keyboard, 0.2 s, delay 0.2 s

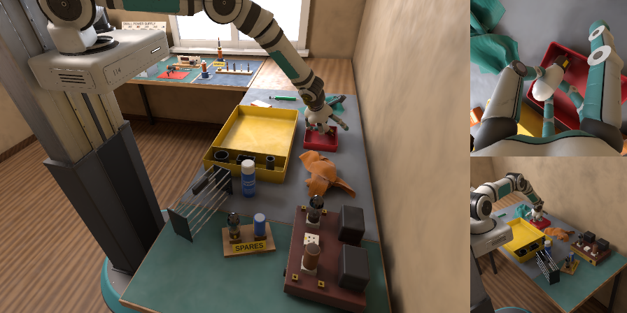R 337 581 925, 38 85 38, -62 53 -57, 31, tips 0 -22 145, 92 -29 144, 15 20 146, -13 19 145, -94 -30 144. Base. Camera 632, -4 62 79, 100 6 0

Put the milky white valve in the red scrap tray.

> a1 f1 z2 middle 0 1 -1 ring 0 1 -1
